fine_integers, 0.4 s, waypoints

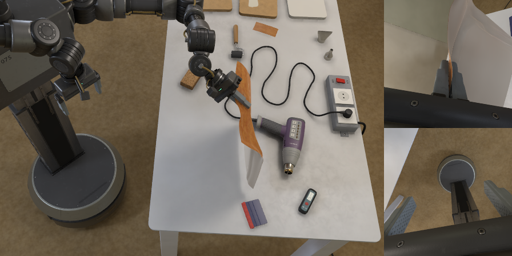R 385 36 482, 0 0 -100, 0 -100 0, 110. L 700 459 393, 85 28 -45, -33 -37 -87, 2. Camera 1094 -223 1543, -34 37 -87, 68 74 5
38524,3613,48201,31410,28,3,11000,69992,45903,39343,-18980,10467,-9188,165

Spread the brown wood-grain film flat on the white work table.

38465,3642,48241,31413,33,9,11000,70850,45255,37183,-18813,11050,-9470,0
